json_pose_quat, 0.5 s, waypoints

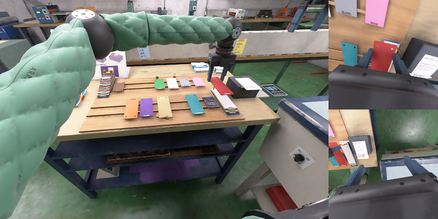R 598 -719 308, 0 0 -100, 0 -100 0, 110. L 658 -420 93, 0 1 -100, -14 -99 -1, 57. Camera 142 -29 400, 74 -18 -65, -24 -97 -1
{"right": {"position": [0.598, -0.719, 0.308], "rotation": [0.001, -1.000, 0.000, 0.001], "gripper": 0.110}, "left": {"position": [0.658, -0.420, 0.093], "rotation": [0.003, -0.998, 0.071, 0.000], "gripper": 0.057}}

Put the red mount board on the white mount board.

{"right": {"rotation": [0.001, -1.000, 0.000, 0.000]}, "left": {"position": [0.644, -0.446, 0.086], "rotation": [0.001, -0.997, 0.071, -0.001], "gripper": 0.053}}
